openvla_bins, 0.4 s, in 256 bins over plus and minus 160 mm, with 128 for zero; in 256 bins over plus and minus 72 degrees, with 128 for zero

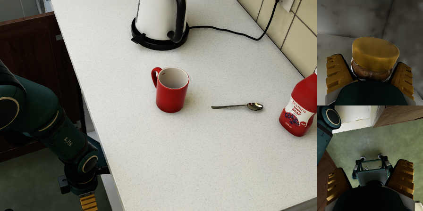R -191 235 984, -7 65 76, 36 72 -59, 87. L 62 181 1274, 95 -9 30, 27 74 -61, 87. Camera 1143, 7 -65 -76

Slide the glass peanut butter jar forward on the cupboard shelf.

128 128 128 128 128 128 254 128 128 128 128 128 128 138
